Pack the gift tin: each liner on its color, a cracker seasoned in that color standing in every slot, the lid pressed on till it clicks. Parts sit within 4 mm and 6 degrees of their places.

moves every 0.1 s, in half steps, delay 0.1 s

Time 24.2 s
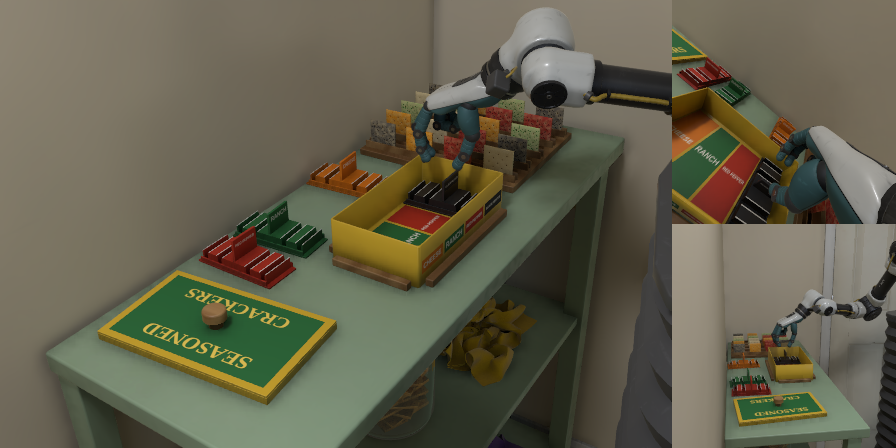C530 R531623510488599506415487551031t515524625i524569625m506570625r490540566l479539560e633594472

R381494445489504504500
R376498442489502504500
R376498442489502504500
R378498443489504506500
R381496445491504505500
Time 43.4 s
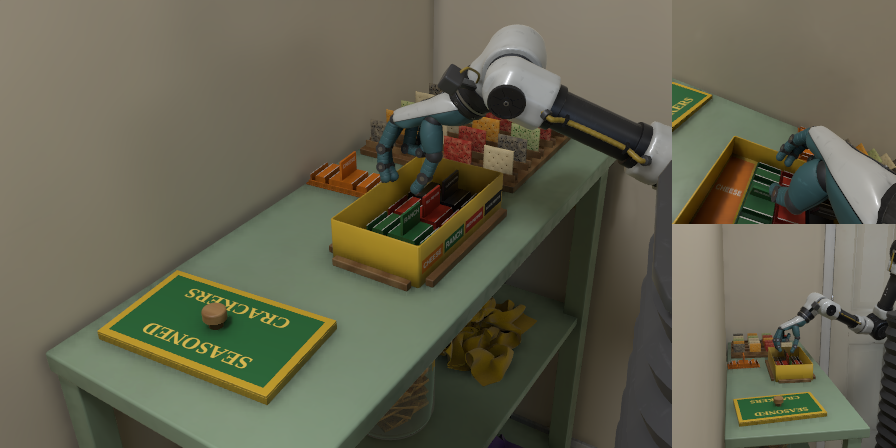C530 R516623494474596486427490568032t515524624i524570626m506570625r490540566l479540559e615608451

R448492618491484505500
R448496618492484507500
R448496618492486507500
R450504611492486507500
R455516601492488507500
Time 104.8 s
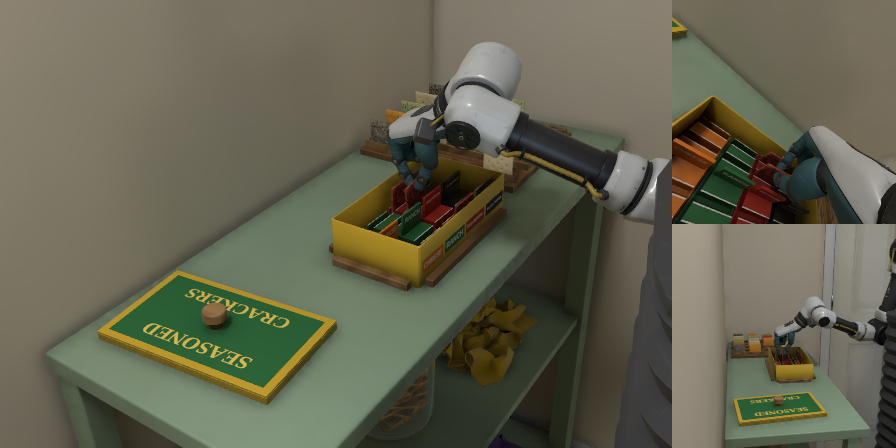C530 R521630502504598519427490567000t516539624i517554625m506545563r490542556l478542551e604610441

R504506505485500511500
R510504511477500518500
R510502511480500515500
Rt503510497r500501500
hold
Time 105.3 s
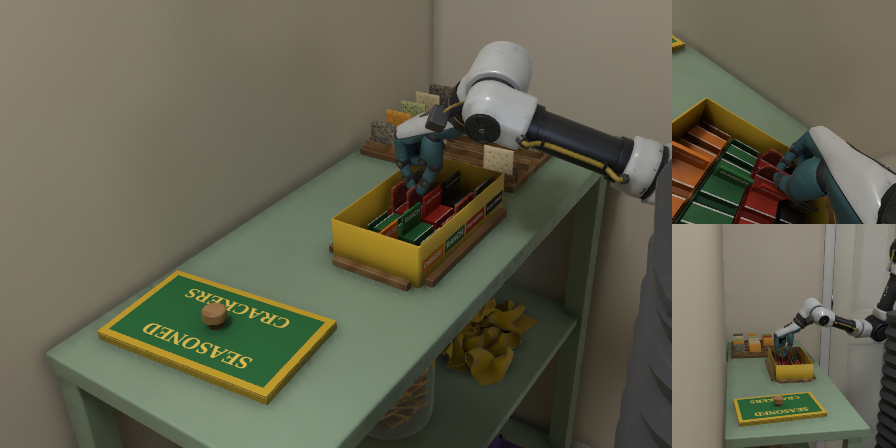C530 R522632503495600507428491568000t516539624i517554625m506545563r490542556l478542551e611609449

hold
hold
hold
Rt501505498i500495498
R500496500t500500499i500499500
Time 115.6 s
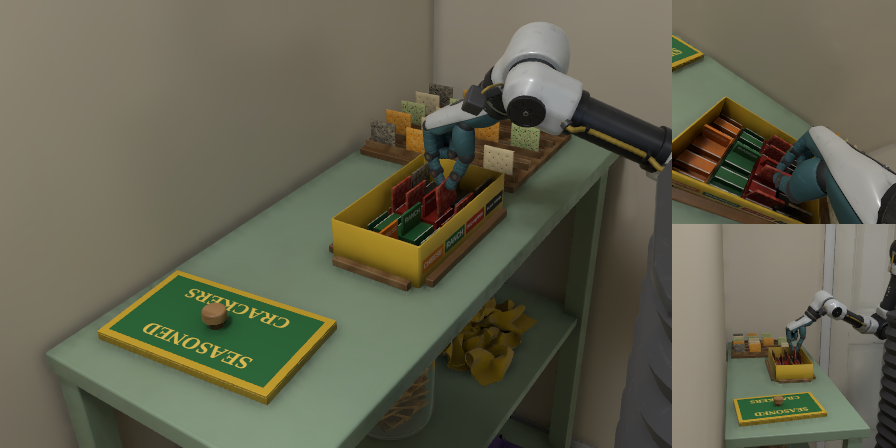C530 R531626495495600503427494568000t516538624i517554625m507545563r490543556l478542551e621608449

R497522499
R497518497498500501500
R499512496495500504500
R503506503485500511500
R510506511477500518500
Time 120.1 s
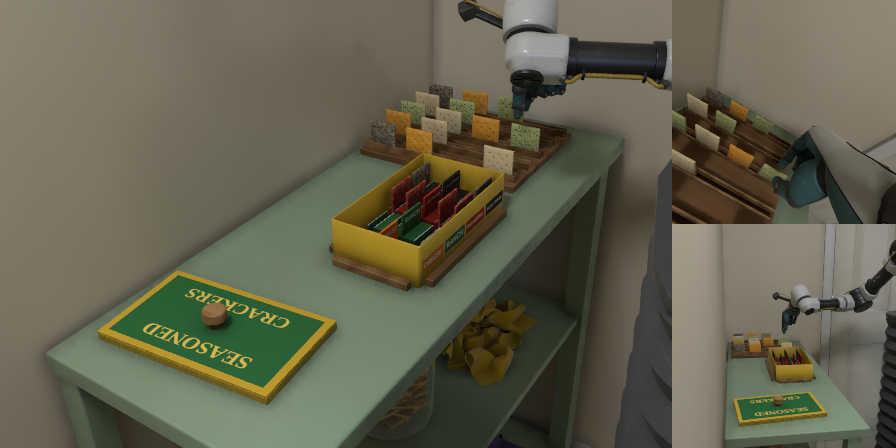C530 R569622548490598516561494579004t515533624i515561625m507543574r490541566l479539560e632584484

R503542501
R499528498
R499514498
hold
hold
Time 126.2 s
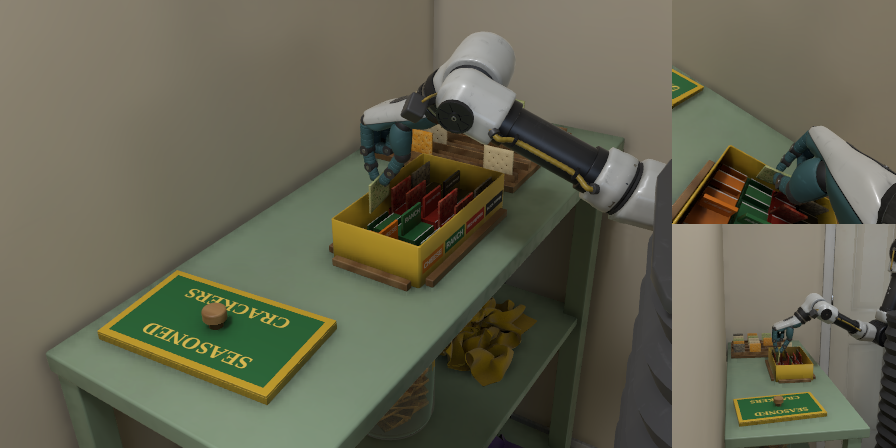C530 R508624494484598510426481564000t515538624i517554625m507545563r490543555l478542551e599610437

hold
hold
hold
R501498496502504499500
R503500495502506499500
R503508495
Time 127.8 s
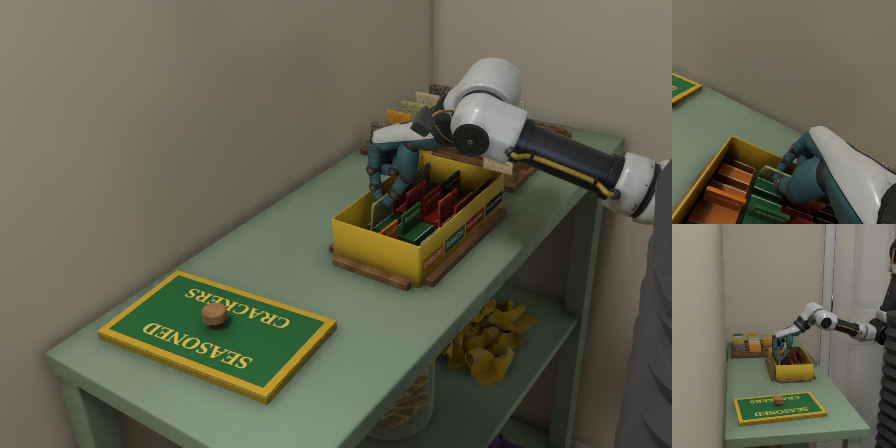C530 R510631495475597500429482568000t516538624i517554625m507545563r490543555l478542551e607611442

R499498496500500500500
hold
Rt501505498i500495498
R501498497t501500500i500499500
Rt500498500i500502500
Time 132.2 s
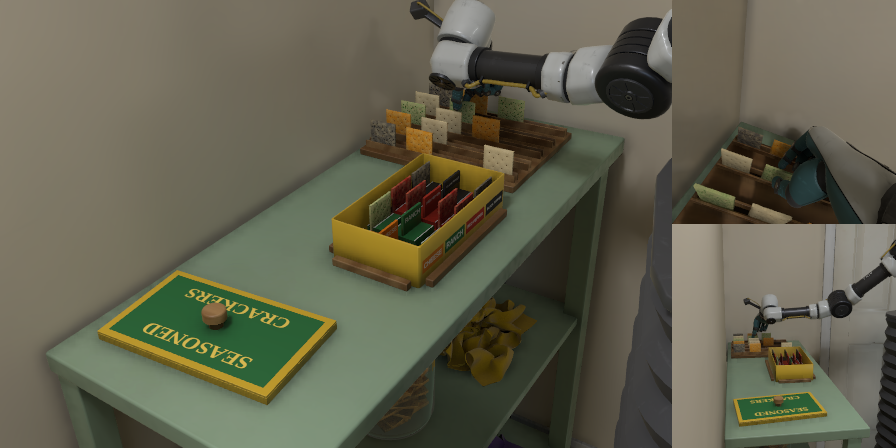C530 R550631581479594526566494575003t515534624i516559626m506543574r490540566l479539559e590585483

Rt500505500i501492499
Rt500505500
Rt500501500i500496500
Rt501505498i501495498
Rt501509496i502491496m500500497r500500497l500500498
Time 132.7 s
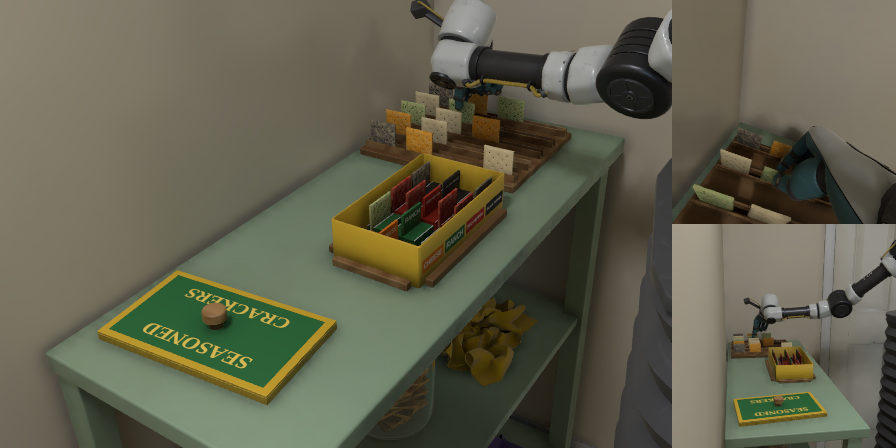C530 R550631581479594526566494575000t515537625i516554626m506543574r490540566l479539559e591585483

Rt502513495i502490495
Ri501492496m500500497r500500497l501500497
R501486496m500500497r500500497
R501468496t501512496m500500497r500500497l501501498
R500444494500496500500t501511497i502489496m500500497r500500497l500500498
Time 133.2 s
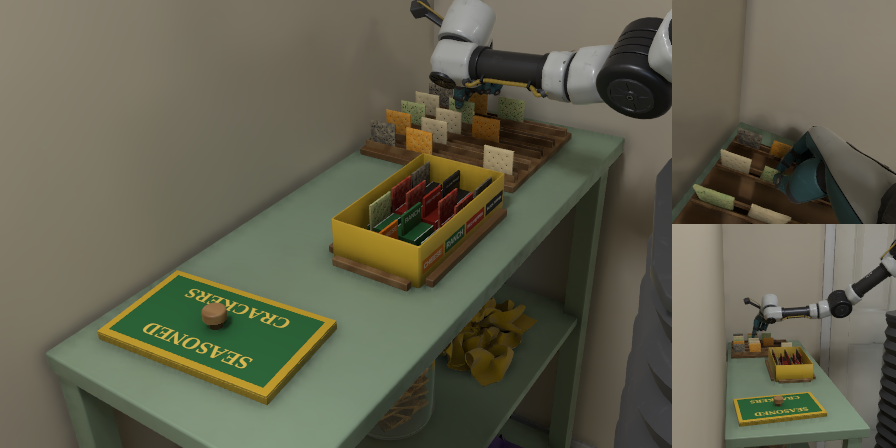C530 R550630581479594526566494575000t515538624i516554625m506543570r490540562l479539556e591585483

R500424487500490500500
R496418470499480498500m500500497r500501497l500500498
R493426446499470496500
R486448425496462495500
R483470411496460495500m500501497r500501498l500501498
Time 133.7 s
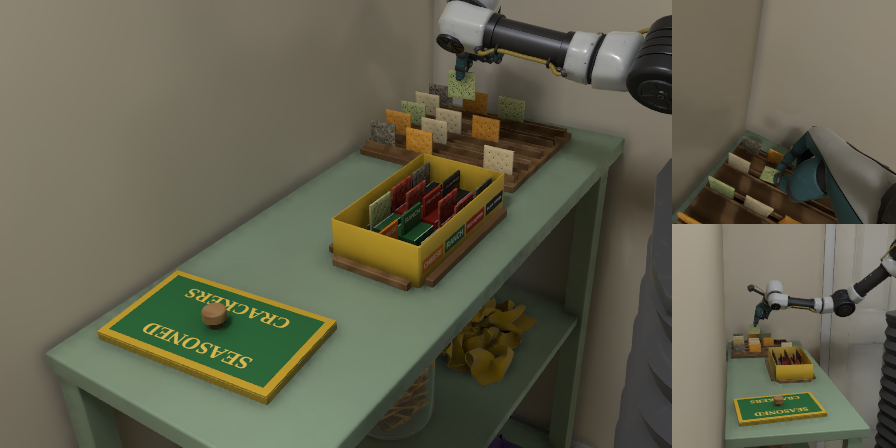C530 R548615574477595522555494583000t515538624i516554626m507543566r490541558l479540553e601585485

R479486406496460495500
R479496404496458495500
R479498404496458495500m500501499r499501499l500501499
R479498406496458495500
R479498406496460495500
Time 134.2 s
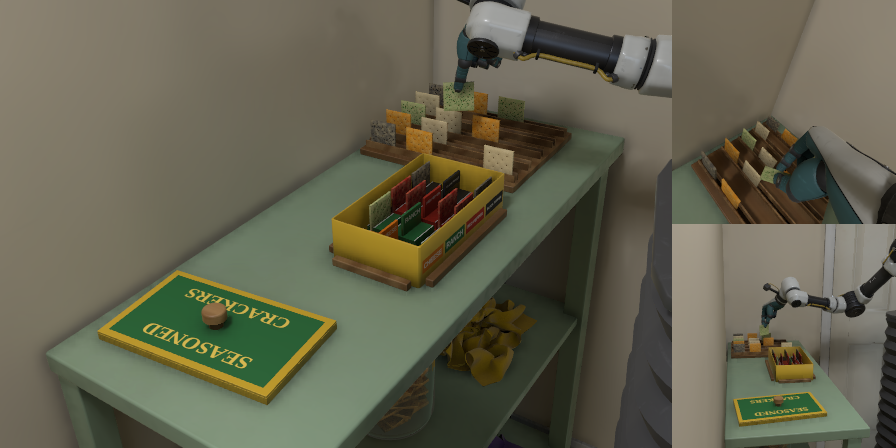C530 R544612552476596512524494597000t515538624i516554626m507545563r490542556l478541551e617587483

R477498406496458495500
R477498404496458495500
R477496406496458495500
R477498406496460495500
R477498404496458495500
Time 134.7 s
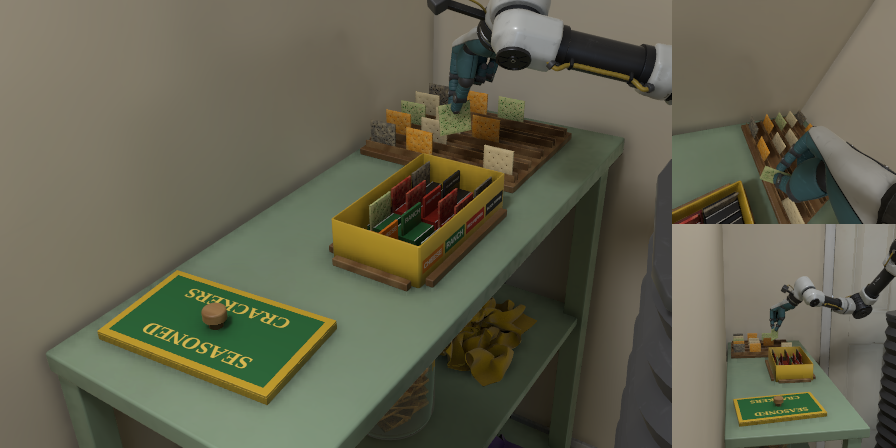C530 R539612529478597502490496599000t515538624i516554626m507545563r490542556l478542551e626590480

R477498404496458495500
R477496404496458495500
R477498404496460495500
R477498404496460495500
R476498407496460495500
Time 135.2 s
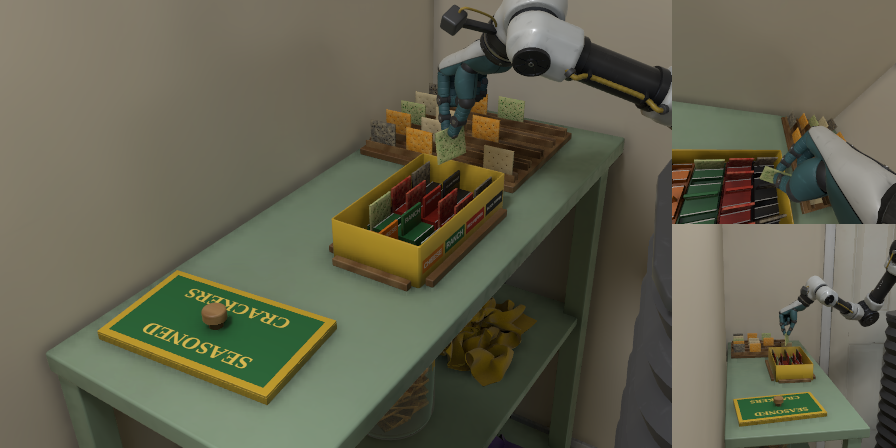C530 R534612507483598492458500591000t515538624i516554626m507545563r490542556l478542551e625597470

R475496405496458495500
R474500403496460495500
R475504399498464494500
R479518416499472496500
R486540446499482498500
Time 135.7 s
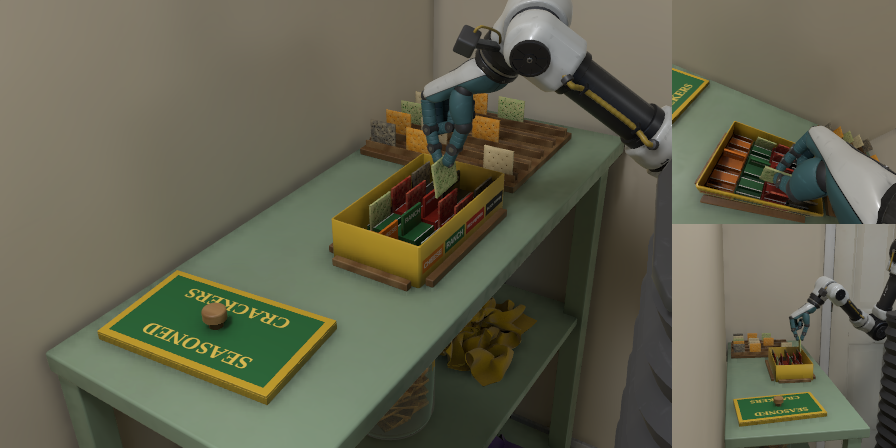C530 R529613484490599486432504573000t515538624i516554626m507545563r490542556l478542551e613608451

R494556477
R500558494
R500540500
R500520500
hold
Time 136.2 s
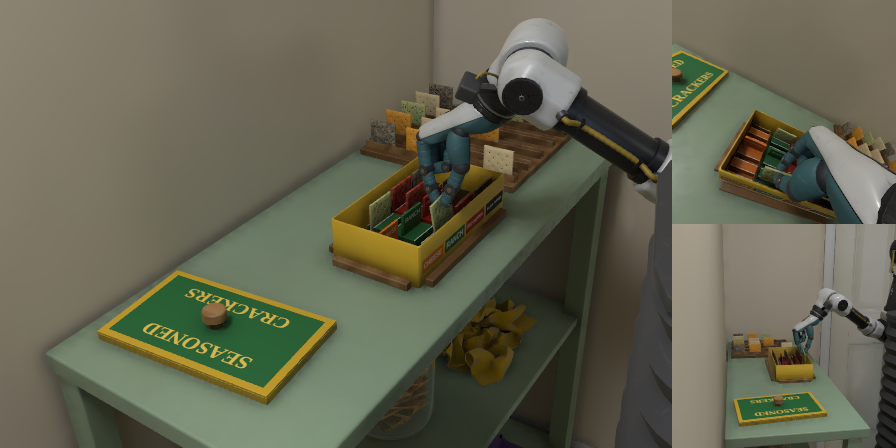C530 R528624479492599485428504569000t515538624i516554626m507545563r490542556l478542551e613611438

R499498496
hold
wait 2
Rt503510497r500501500
R497500499
hold
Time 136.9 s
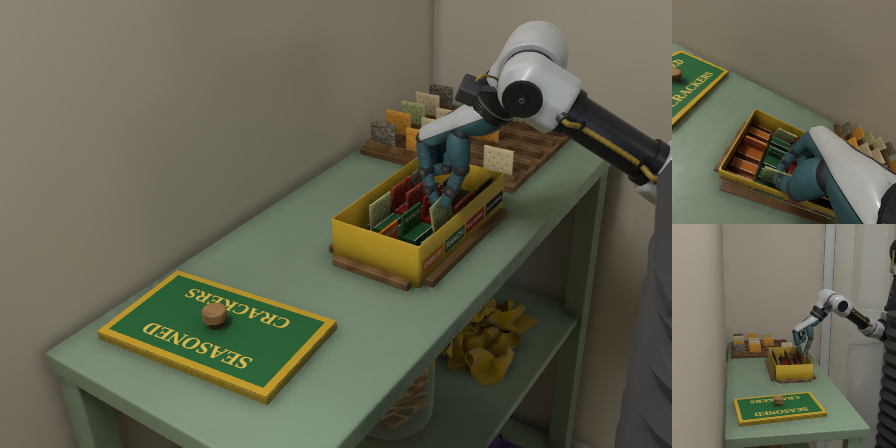C530 R528625479492599485428504569000t515538624i516554626m507545563r490542556l478542551e614611438

hold
hold
R498496501498498494500
R497496503497498491500
R497500503499498492500
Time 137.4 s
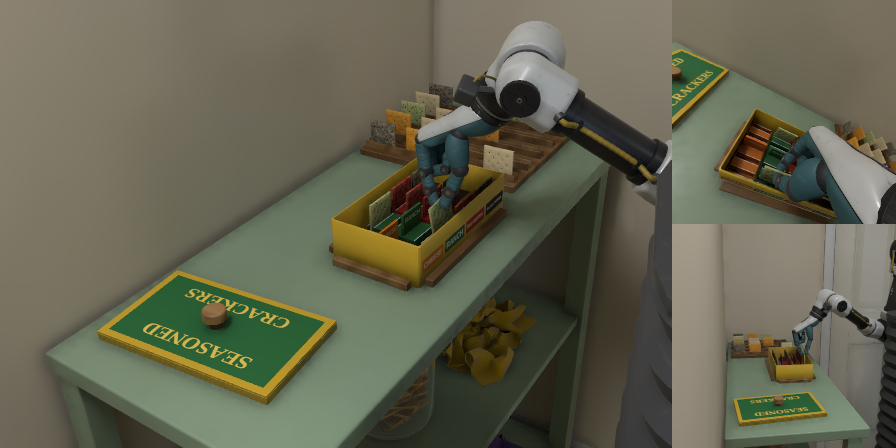C530 R527625480494599484427506568000t516538624i517554626m507545563r490543556l478542551e613611438

R496506501
R499512498
R499516496
R501518496
R499518496
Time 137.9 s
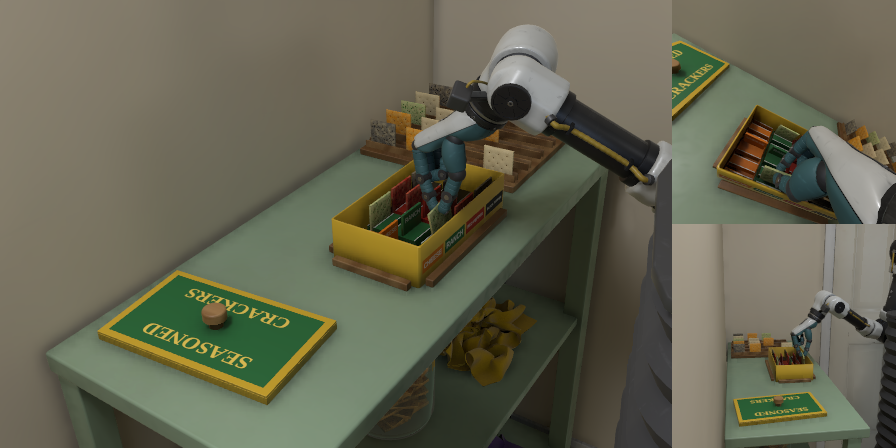C530 R527628480496599484427508568000t516538624i517554626m507545563r490543556l478542551e611611439

R499514496498500501500t501510496
R499510496495500504500
R504506505485500511500
R508506512477500518500
R510502511480500515500
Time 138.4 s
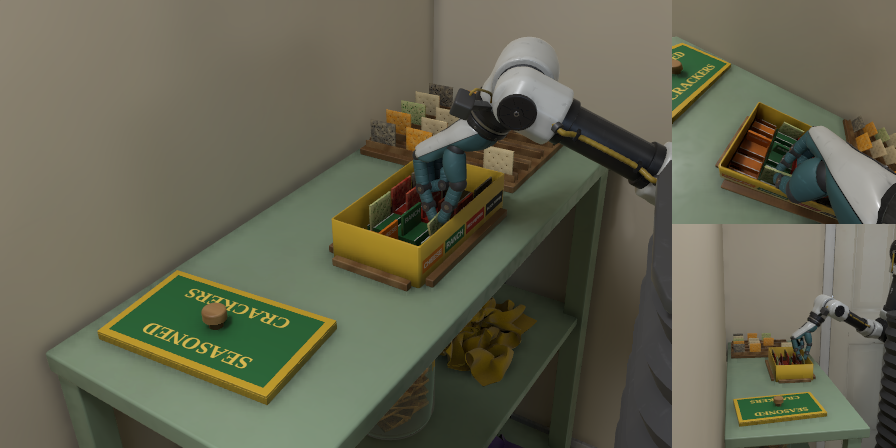C530 R527631480492597478427509567000t515538624i517554626m507545563r490543556l478542551e615611440

hold
hold
hold
R497498497
Rt501505498i501495498
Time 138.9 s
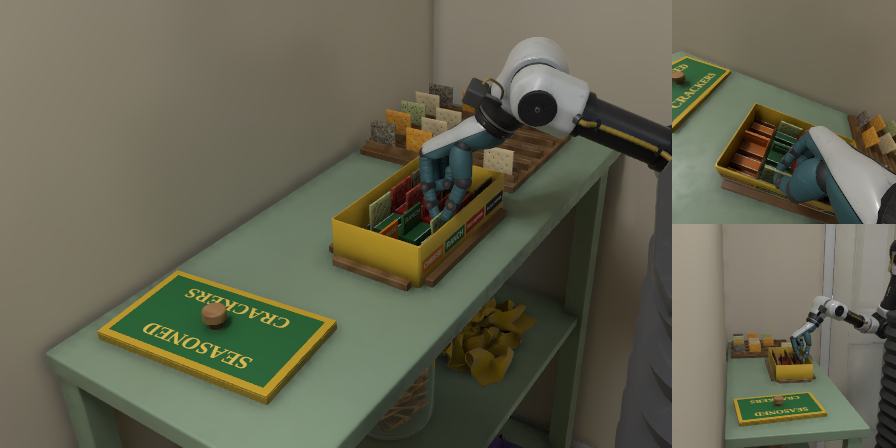C530 R528631481487595472426510567000t515538624i517554626m507545563r490543556l478542551e624608450

Rt499500500i500499500
Rt500498500i500502500
Rt500496500i499504500
R497498499t500496500i499504500
Rt500496500
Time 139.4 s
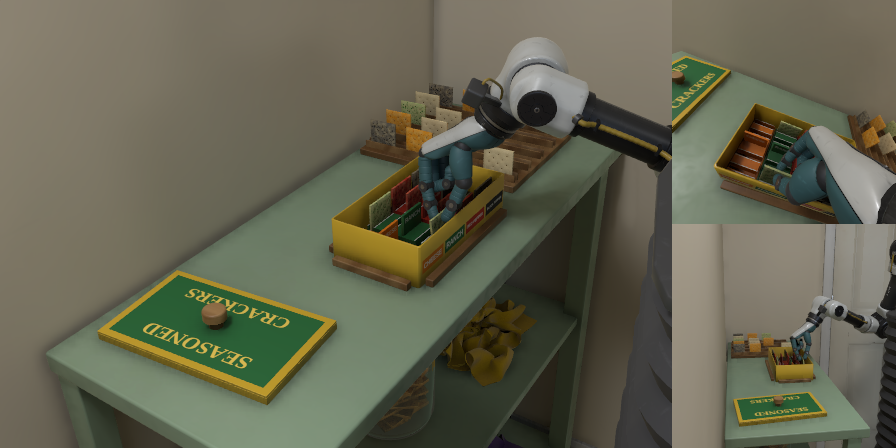C530 R528631481487595472426510567000t515536623i516557626m507545563r490543556l478542551e624607450

Rt500496501i500502500
Rt500496501
Rt500495501
hold
R501488497t500494501
R501470497
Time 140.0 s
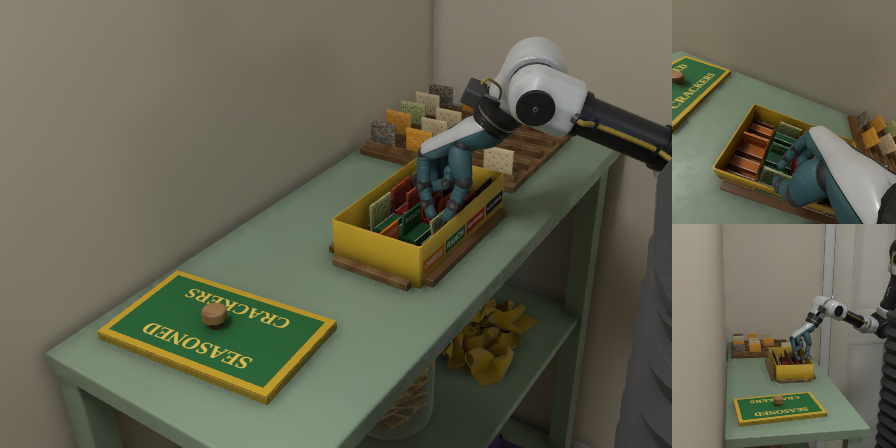C530 R528631481487595472426510567003t515534624i516559626m507545563r490543556l478542551e624607450

R508452512502506499500
R519442538503516501500i500501500m500500501
R532450572504530501500t500502500i499502500m500501503r500500503l500499501
R545472597505544503500t500503500m500499506r500499504l501498505
R552488611505554503500m500498508r500496505l500499504
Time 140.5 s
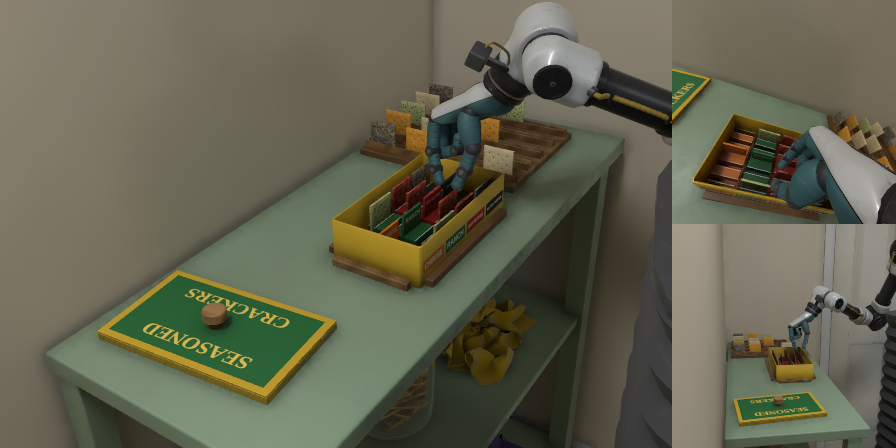C530 R532621491483596476436508576008t515530624i516560626m507546565r490543558l478541552e629601462

R555496617507558502500r500498506l500499503
R553496617507558502500m500501503r500500504l501498503
R551498616507558502500m500500502r500501503l501499503
R551496616507558502500m500500502r500500502
R552496618507558502500
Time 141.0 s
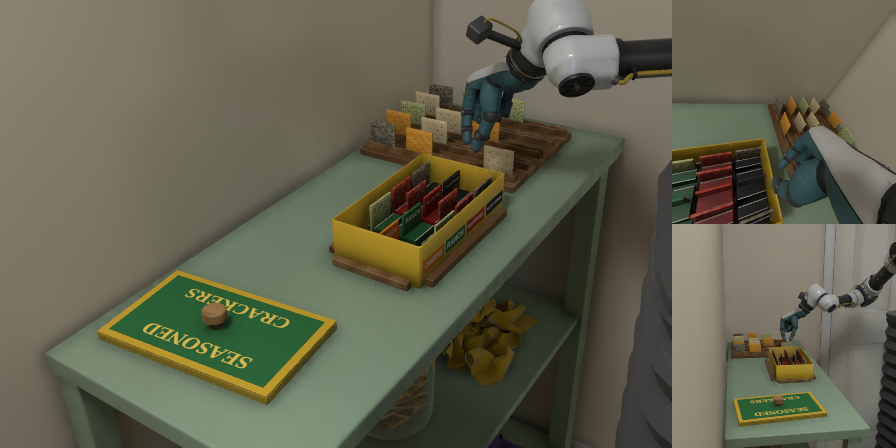C530 R545621519474596490477503597005t515532624i515561626m507544572r490541564l479538558e643578484

R553496617507558502500m499500502l500500502
R553498617507558502500r500500501
R553496617507558502500
R551496616507558502500
R550496614507558502500
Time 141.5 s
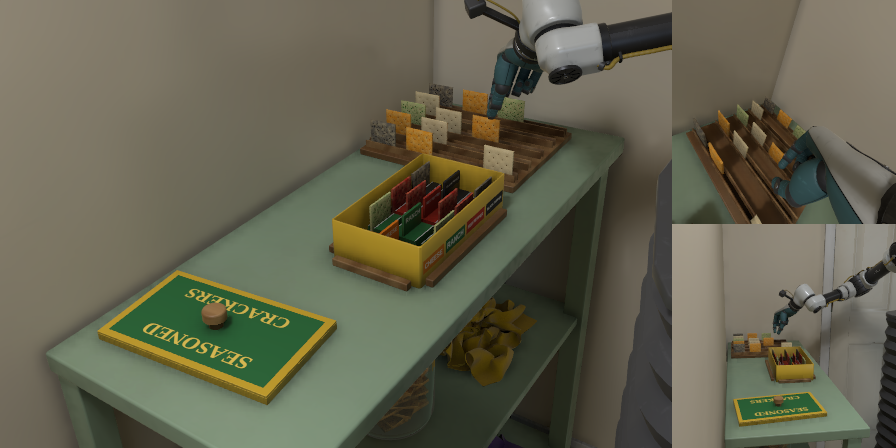C530 R558621549471595509524498597005t515532624i515561626m506544574r490540566l478539560e642567491

R551498616506558500500
R550502612506554500500
R545510603506546500500
R534522577504534501500
R518536541504518499500
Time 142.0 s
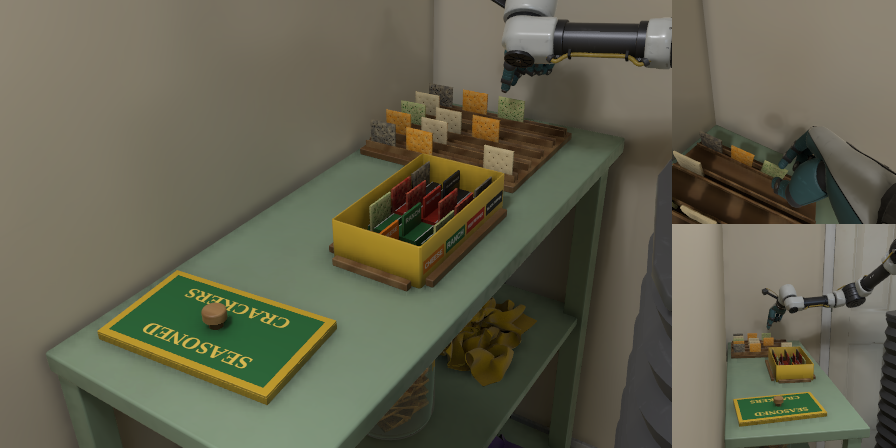C530 R570622576478594524562495578005t515532624i515561626m506544574r490540566l478539560e627578490

R506544513502508499500
R500542500
R499530496
hold
hold
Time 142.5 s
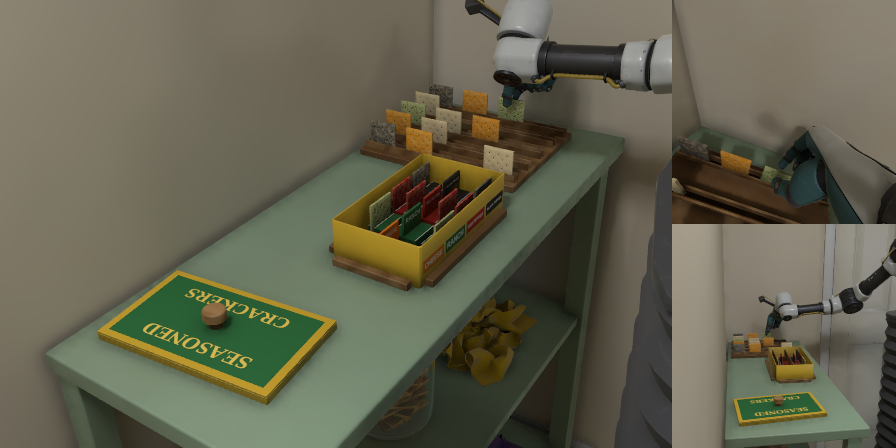C530 R572631580479594526567494574005t515532624i515561626m506544574r490540566l478539560e618584487

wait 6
R501496497
R502498499
hold
hold
hold
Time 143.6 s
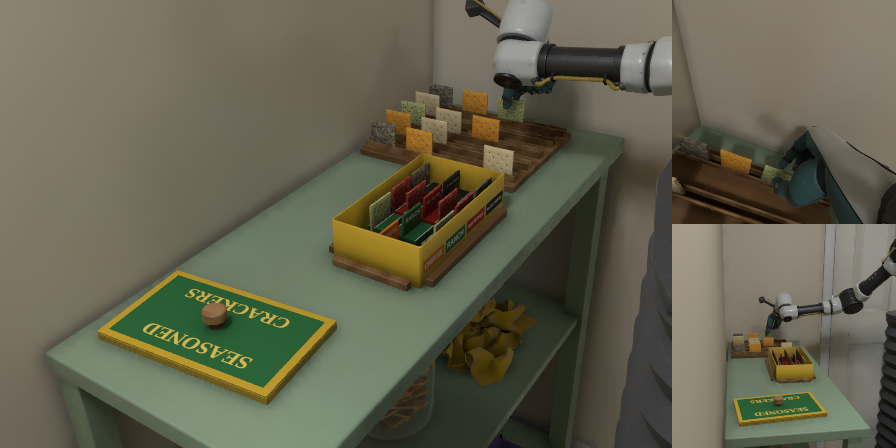C530 R572631580479594526567494574005t515532624i515561626m506544574r490540566l478539560e618584486

Rt500505500i501494500
R501498497
Rt500505500i501494500
Rt500505500i501494500
R501494497t500503500
R501478497t500504499i501495498m500500499r500500499l501500499
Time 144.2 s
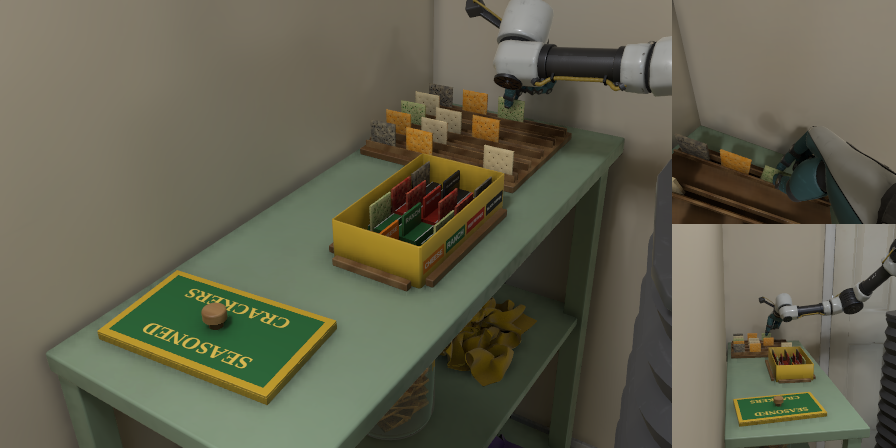C530 R572631580479594526567494574000t515537625i516555626m506544574r490540566l478539560e618584486

R499458496500498500500t500508497i501491496m501500497r500500497l501501498
R495432491500492500500t501512495i502488495l501500497
R493418479500486500500m500500497r500500497l501500497
R482420459501476497500t502512496i502488496m500500497r500500497l501500497
R471436438501466496500m500500497r500500497
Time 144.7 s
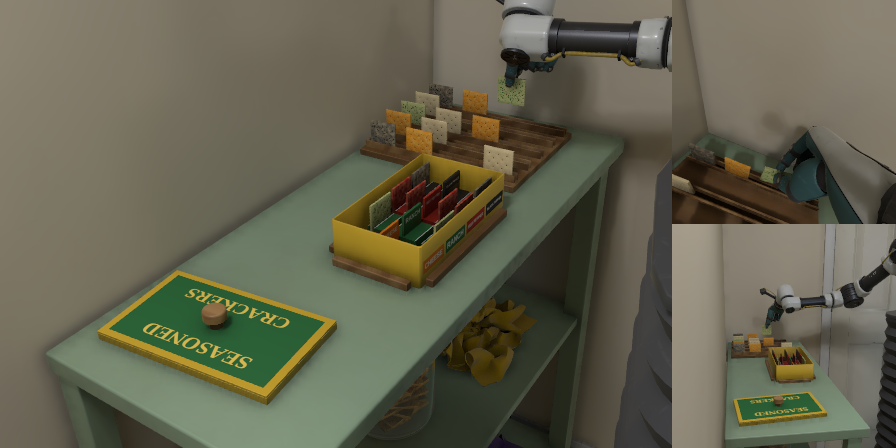C530 R571619578478594525562494578000t515538624i517554626m506544571r490540563l479539557e625579490

R463462420501460496500m500500497r500500497l500500498
R458478411501458496500m500500497r500500497l500500498
R455492408499458496500
R453496410499458496500m500500497r500501497l500501498
R453498408498458494500
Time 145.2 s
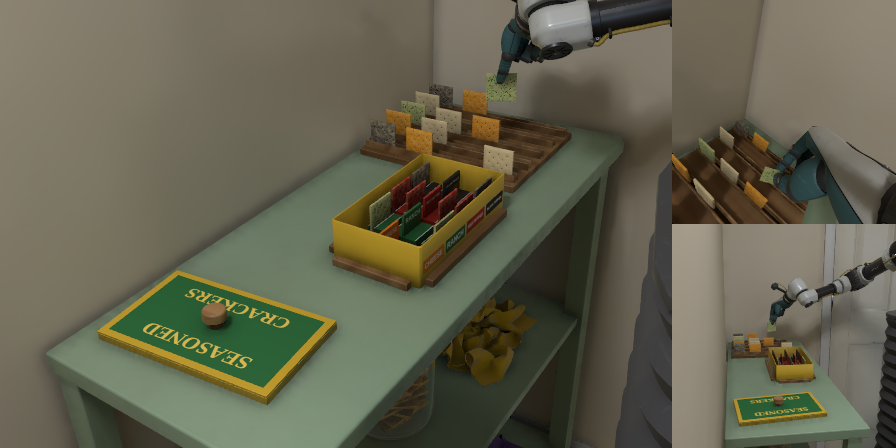C530 R562612559474595518534491594000t515538624i517554626m506544567r490540559l479539553e640561496

R451500409500458494500m500500497
R450498407501458496500e508498497
R453498408499458496500m500501498r500501499l500501499e512544479
R453498410501458496500e510582461
R453498410499460496500e503618444
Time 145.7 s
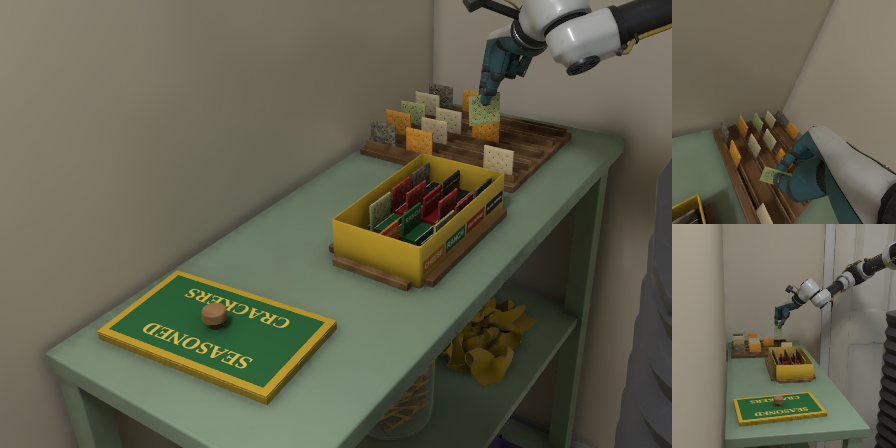C530 R551613537474596509499490600000t515538624i517553626m506545563r490542557l478541551e643554497

R453498408501460496500r499501499l500501500
R451498409501458496500
R451498409501458496500
R451500409501458496500
R450498407501458496500
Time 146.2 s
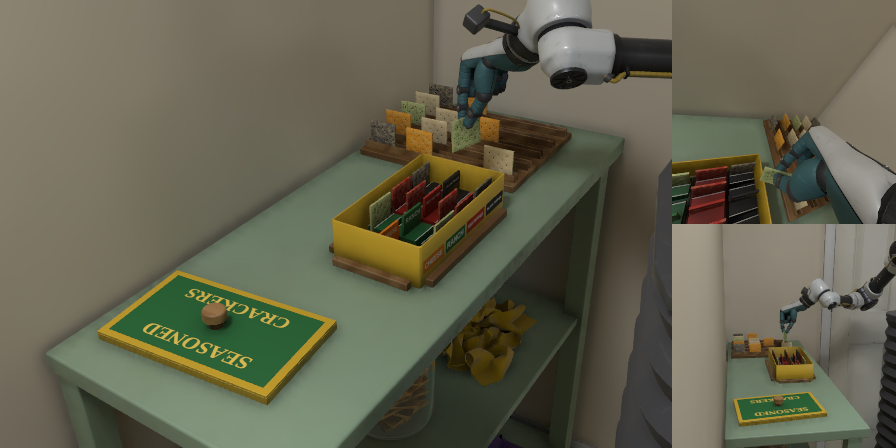C530 R540612516475597501466490594000t515538624i517553626m506545563r490543556l478542551e640582481

R451498409501458496500
R453498408501458496500
R452500406501458496500
R452502406501462496500
R453508408501466496500
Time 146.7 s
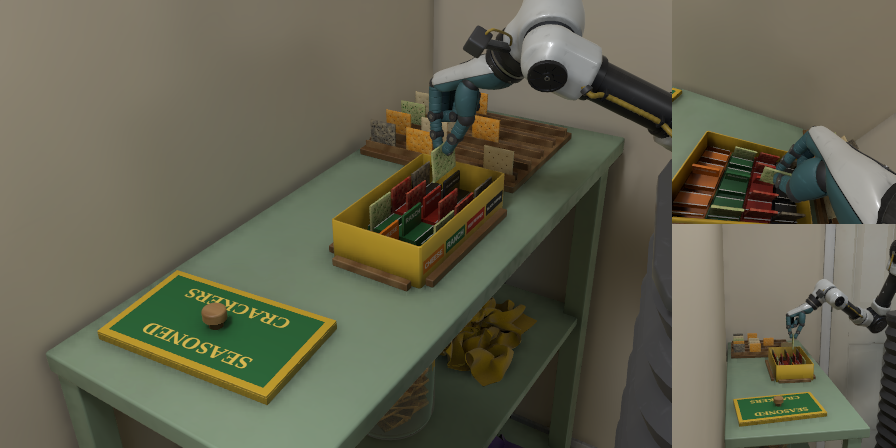C530 R529613494480598494437491577000t515538624i517553626m506545563r490543556l478542551e625603460

R465530432501476497500
R481550462
R496560489
R499550498
R500530500500500500500
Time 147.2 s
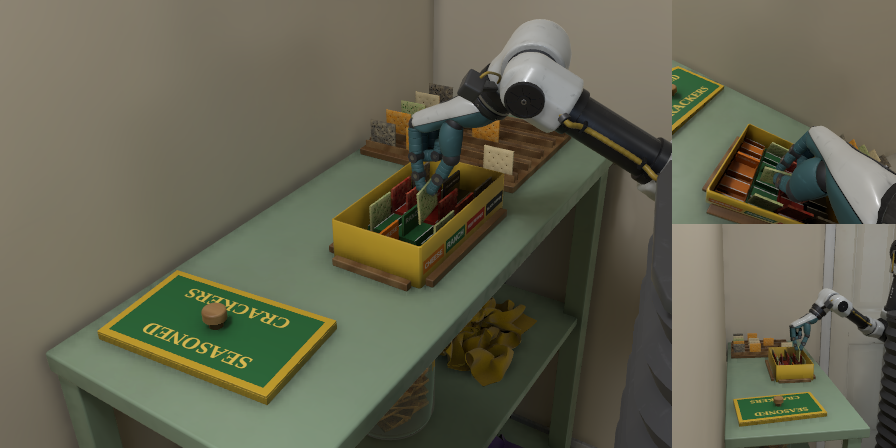C530 R524622482482598492427492567000t515538624i517553626m506545563r490543556l478542551e615611439

hold
Rt503512496
hold
hold
R499498498499506498500
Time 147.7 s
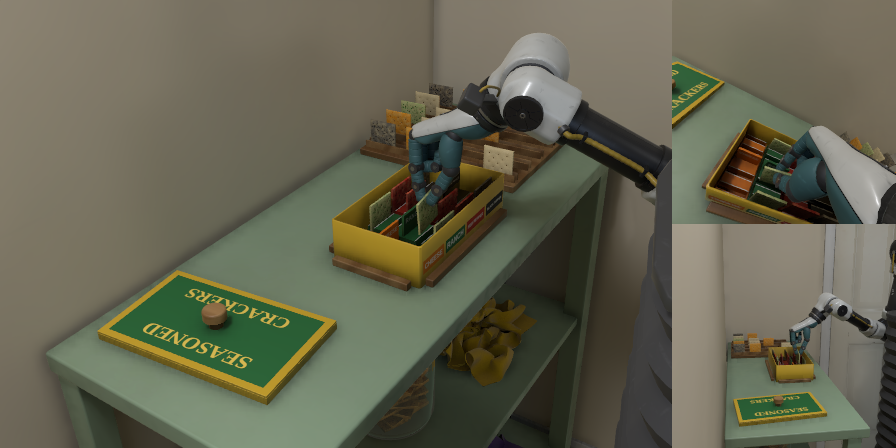C530 R523625482482598492427492567000t516538624i517553626m506545563r490543556l478542551e616611438

R499498498499512498500
R497502499499512498500
R497506497
R497512499
R499514498
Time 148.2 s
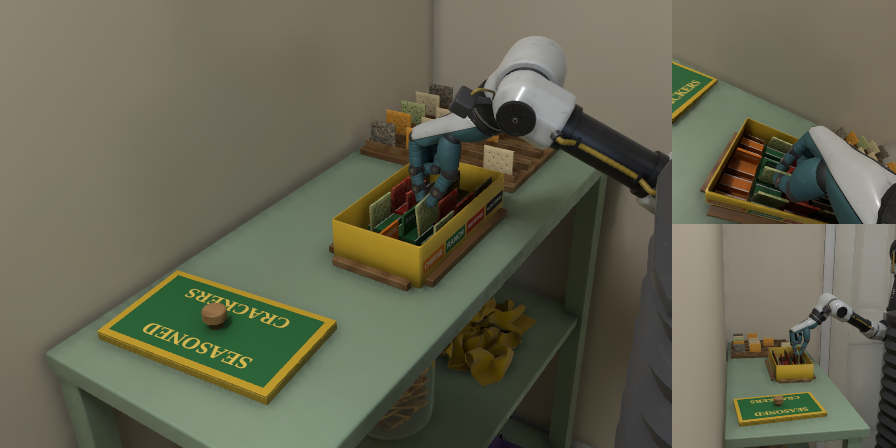C530 R523626482483598493431493572000t516538624i517553626m506545563r490543556l478542551e614612435

R499520498
R499522498
R499518496
R499510496497500503500
R503508503485500513500
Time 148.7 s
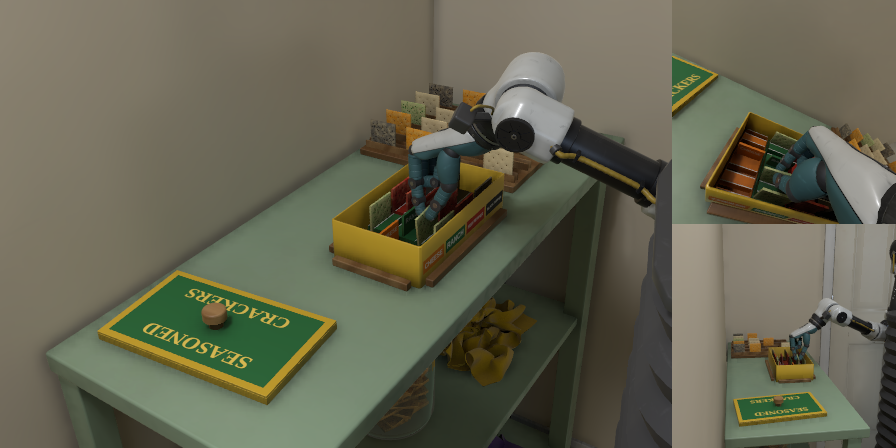C530 R523631482483598492431493572000t516538624i517553626m506545563r490543556l478542551e615612433

R510508511477500518500
R510504511480500515500
hold
hold
hold
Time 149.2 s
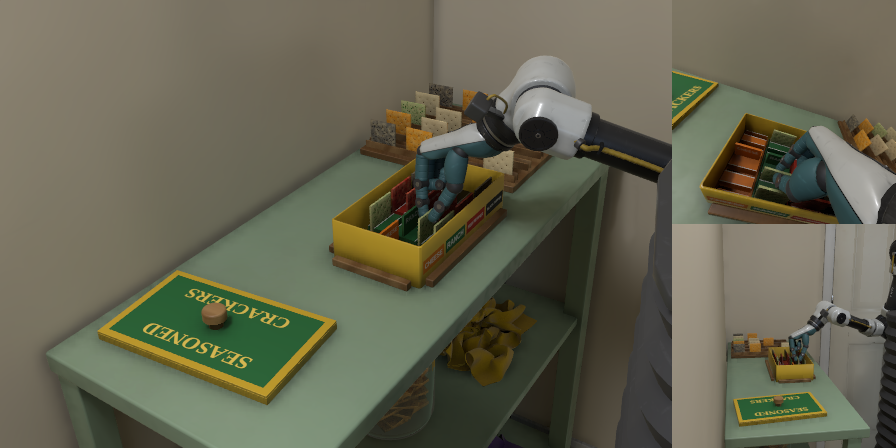C530 R525632484473594481431496573000t516538624i517553626m506545563r490543556l478542551e625609444

hold
hold
R501498502
R501500502
hold
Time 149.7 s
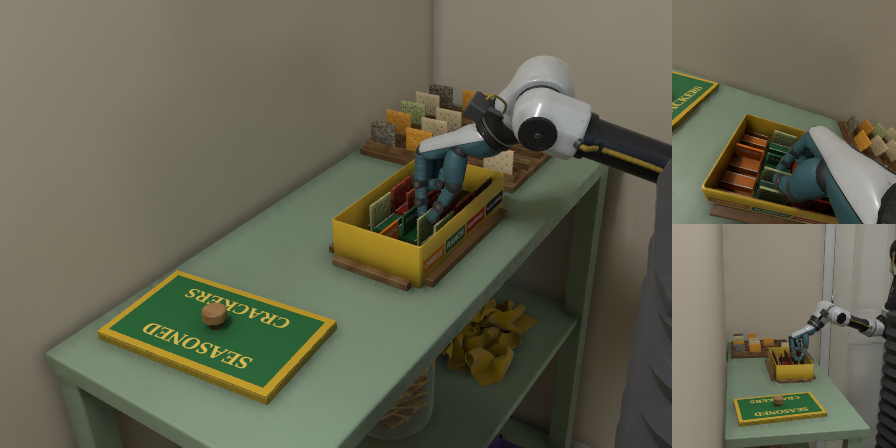C530 R524632484473595481431495573000t516538624i517553626m506545563r490543556l478542551e625609444

hold
hold
Rt502506498i501494498
Rt501500500i500499500
Rt500498500i500502500
Rt500496500i500504500
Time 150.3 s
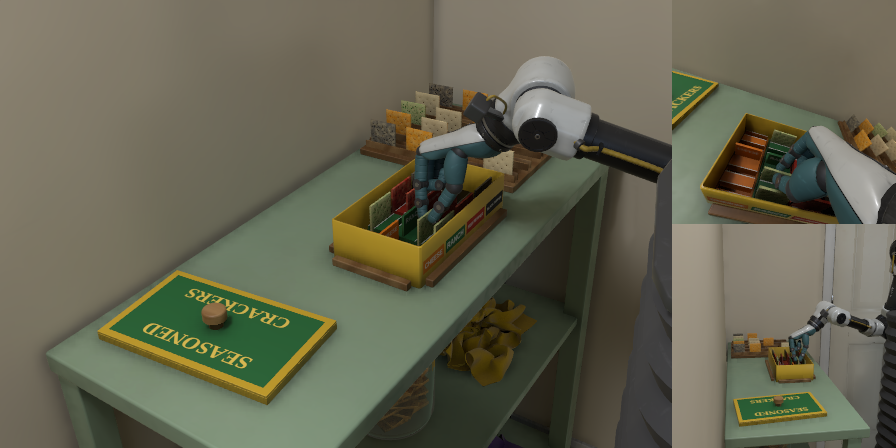C530 R524632484474595481431495573000t516537624i517555626m506545563r490543556l478542551e625609444

Rt500494500i499507499m500500502r500499502l500499501
Ri499507499m500497504r501497503l500500503
Rt500499500i499504500m500500505r500498506l500499504
Rm500498505r500499504l501497504
R499488498m500500507r500500503l501498505
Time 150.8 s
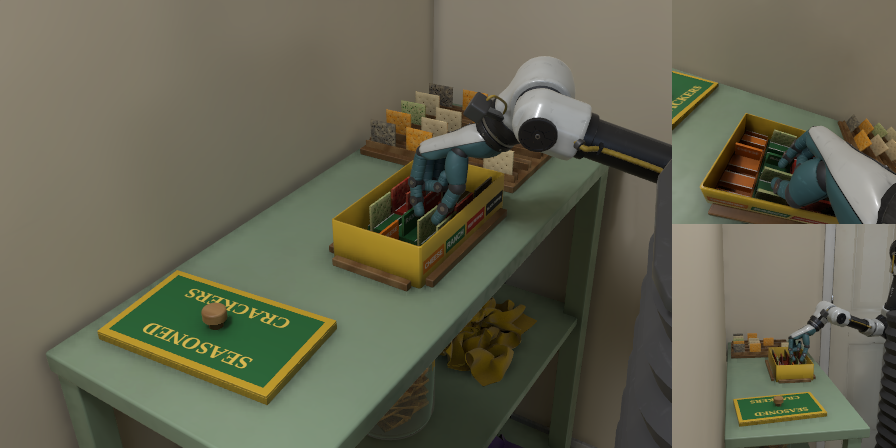C530 R524632484474595481431495573006t516532624i516562625m506544567r490540560l478541554e625609444

R499470498r500500502
R499450509500510500500m500501504r500500502
R501438529500526500500r500500502l500500502
R504446558500544500500r500500502
R504466583500558500500m500500501r500500502
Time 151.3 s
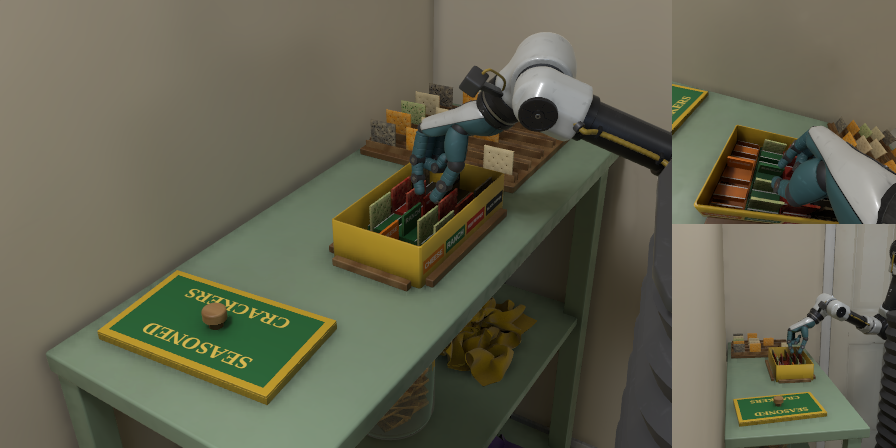C530 R525623488471594484439495579005t516533624i516561626m506544574r490540564l478539559e624608447

R505488597502564499500
R502496602502568499500
R504498602502568499500
R502498602502570499500
R504498602502568499500
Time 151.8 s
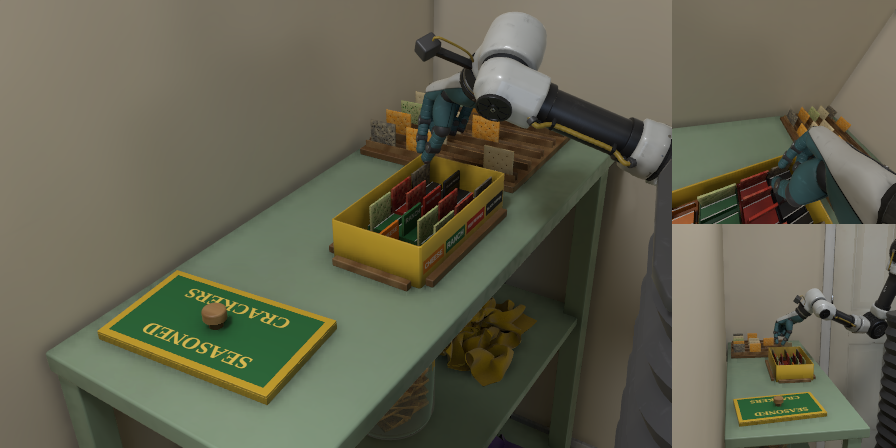C530 R526621512467594500488495599005t516533624i516561626m507543574r490540566l478539560e614607454

R502498602502568499500
R504498602502568499500
R502498602502570499500
R504502600502566499500
R502508594502560499500
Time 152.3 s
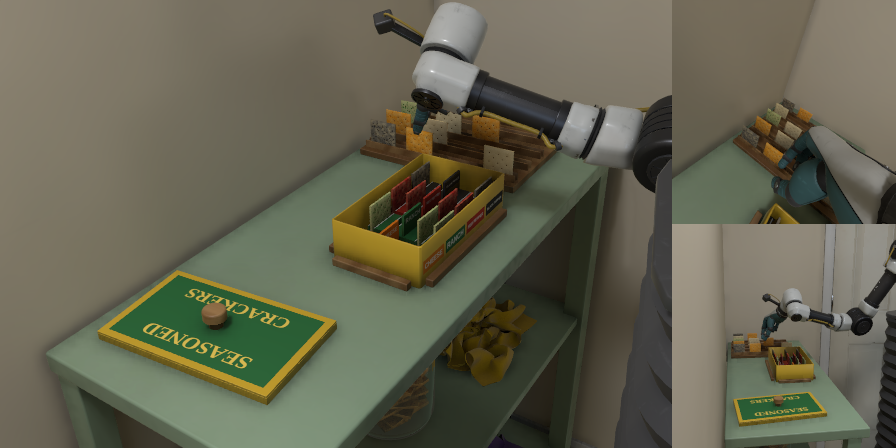C530 R527621538472594519543495590005t516533624i516561626m507543574r490540566l478539560e596602462

R503520573502548499500
R501532540500528500500
R502540512500512500500
R502538499
R501526497
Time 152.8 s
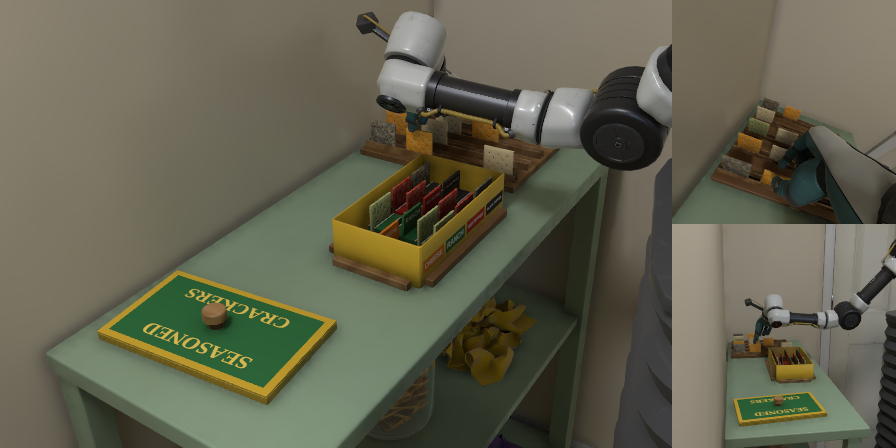C530 R527628551479594526566495575005t516533624i516561626m507543574r490540566l478539560e582594467

hold
R499502498
hold
hold
hold
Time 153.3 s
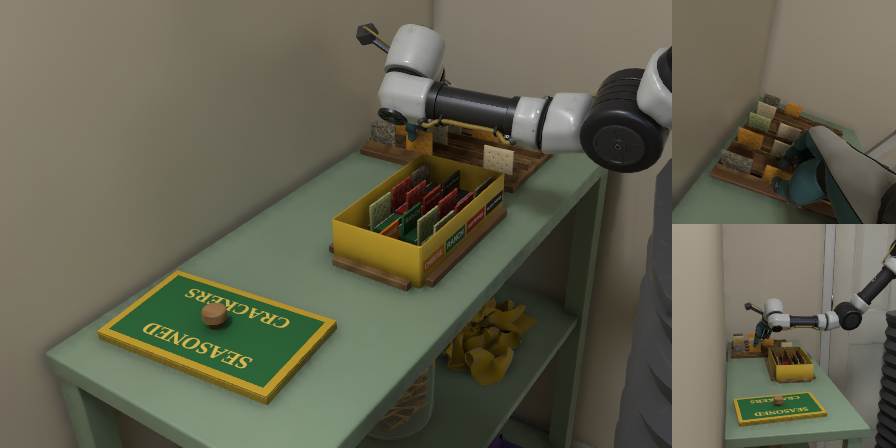C530 R527631551479594526566494575005t516533624i516561626m507543574r490540566l478539560e582595466

hold
R503494497
R504494494
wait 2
R501496497
hold
Rt499505500i500494500
hold
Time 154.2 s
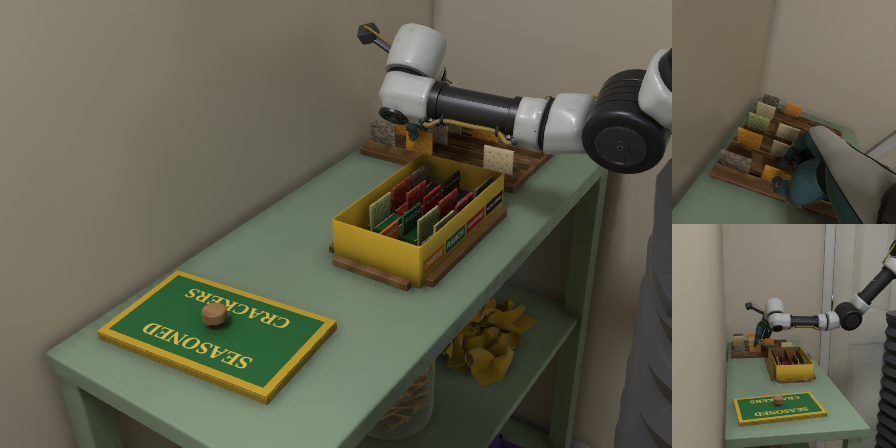C530 R528631550479594526566494575005t516533624i516561626m507543574r490540566l478539560e582595466

R502494499t500505500i501494500
Rt500505500i501493500
R502492499t500505500
R501478497t500504498i500495498l501500499
R501456496500498500500t501508496i501492496m500500497r500501498l501500498
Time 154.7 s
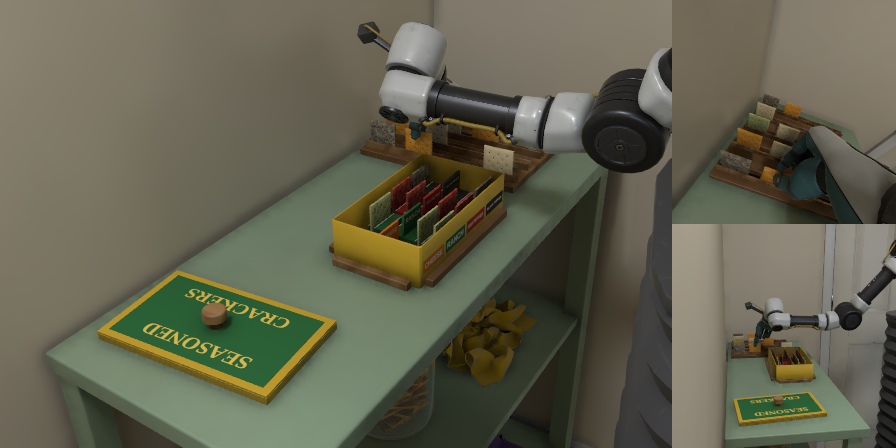C530 R528631550479594526566494575000t515538625i516555626m507543574r490540566l478539560e582595466

R499432490501488502500t501512495i502488495r500500497l501500497
R496422480503476503500i502489496m500500497
R491428467503466503500m500500497r500500497l501500497
R487442456504460505500m500500497r500500497
R482462445502456506500t502510497m500500497l501500498
